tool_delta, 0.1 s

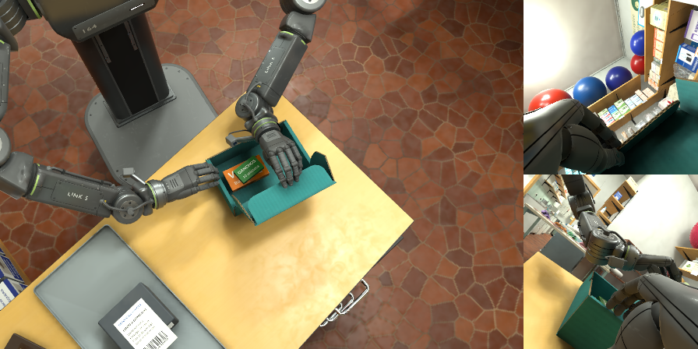R -128 1123 413, 49 83 29, 75 -56 34, 52, tips 12 7 105, 18 71 105, 3 72 105, -10 72 102, -23 72 93. L 60 1017 364, 37 32 -87, -12 95 30, 1, tips 13 -35 105, 17 -48 106, 4 -49 106, -11 -47 103, -23 -43 91. Base. Camera 1184, 1 94 35, 100 -1 0

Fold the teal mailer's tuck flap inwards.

R499495506503501501485t500499500i500500500m500482498r500500500l499503499 L500504502498500500502t500501500i499500500m500498500r500498500l500498500 B500500500
